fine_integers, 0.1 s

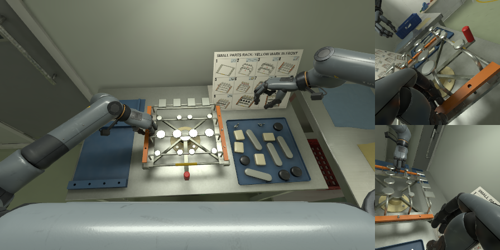R 520 -298 229, -14 22 -97, 58 81 10, 22, tips 17 27 124, 25 66 125, 6 66 124, -13 40 67. L 450 177 112, 4 0 -100, -1 100 0, 13, tips 17 -31 123, 25 -61 124, 6 -60 125, -13 -42 56. Base. Head 0 60. Camera 117 0 753, 50 0 -87, 0 -100 0
51995,-29836,22949,-8806,-27958,-2519,2228,1684,2724,12350,2522,6587,12483,560,6618,12449,-1312,4034,6654,44974,17652,11189,-214,31041,-20,1321,1654,-3092,12343,2477,-6088,12430,560,-6038,12465,-1349,-4203,5638,0,0,0,-17,10458

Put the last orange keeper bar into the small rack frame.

51999,-29849,22958,-8805,-27958,-2521,2195,1715,2722,12315,2504,6623,12457,560,6564,12461,-1317,4034,6646,44989,17648,10576,-214,31040,-19,21,1748,-4369,12012,2477,-5497,12243,560,-5368,12223,-1336,-4207,5630,0,1,-3,-6,10457
